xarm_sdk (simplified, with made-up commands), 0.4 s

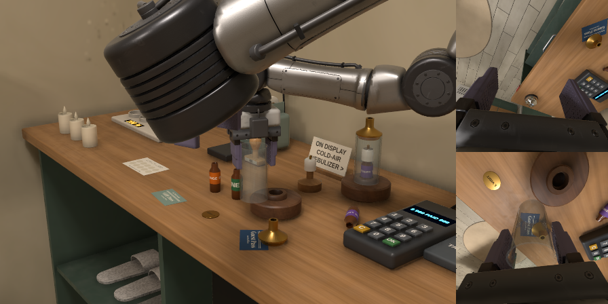R 585 -151 1039, -1 0 -100, -68 -73 1, 57. L 487 138 1186, 0 0 -100, 0 -100 0, 94. Base. Camera 11 806 1420, 52 -79 -31, -84 -55 -1
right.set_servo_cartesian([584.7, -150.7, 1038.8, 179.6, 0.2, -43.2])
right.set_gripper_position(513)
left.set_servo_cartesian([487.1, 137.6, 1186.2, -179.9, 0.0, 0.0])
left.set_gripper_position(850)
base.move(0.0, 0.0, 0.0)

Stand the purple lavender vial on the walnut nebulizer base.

right.set_servo_cartesian([626.8, -127.3, 995.4, 179.9, -0.1, -43.2])
right.set_gripper_position(459)
left.set_servo_cartesian([487.1, 137.6, 1186.2, -180.0, 0.0, 0.0])
base.move(0.1, -0.1, 0.0)
